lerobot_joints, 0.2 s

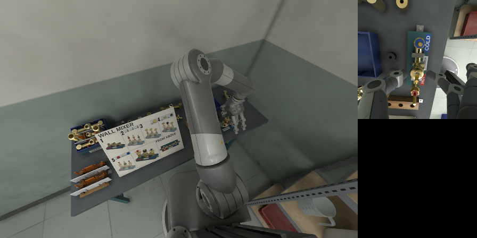R joints -19 49 -64 112 37 66 70, 496 -249 109, 0 0 -100, -94 -34 0, 46, tips 0 -36 176, 30 118 162, 0 34 178, -30 117 163. Torso joints 808. Camera 13 147 819, 59 -8 -80, -13 -99 0
{"j1.pos": -18.9, "j2.pos": 49.3, "j3.pos": -63.9, "j4.pos": 111.7, "j5.pos": 36.7, "j6.pos": 66.4, "j7.pos": 69.6, "grip.pos": 30, "thumb_x.pos": 0.0, "thumb_y.pos": -35.7, "thumb_z.pos": 175.6, "index_x.pos": 30.3, "index_y.pos": 118.2, "index_z.pos": 162.3, "middle_x.pos": 0.0, "middle_y.pos": 33.6, "middle_z.pos": 177.8, "ring_x.pos": -30.3, "ring_y.pos": 117.1, "ring_z.pos": 163.1, "t1.pos": 808.3}

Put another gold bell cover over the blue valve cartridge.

{"j1.pos": -20.1, "j2.pos": 47.3, "j3.pos": -65.6, "j4.pos": 111.6, "j5.pos": 34.3, "j6.pos": 67.2, "j7.pos": 69.4, "grip.pos": 32, "thumb_x.pos": 0.0, "thumb_y.pos": -37.0, "thumb_z.pos": 175.5, "index_x.pos": 30.3, "index_y.pos": 123.3, "index_z.pos": 158.2, "middle_x.pos": 0.0, "middle_y.pos": 35.0, "middle_z.pos": 177.8, "ring_x.pos": -30.3, "ring_y.pos": 124.0, "ring_z.pos": 157.8, "t1.pos": 808.5}
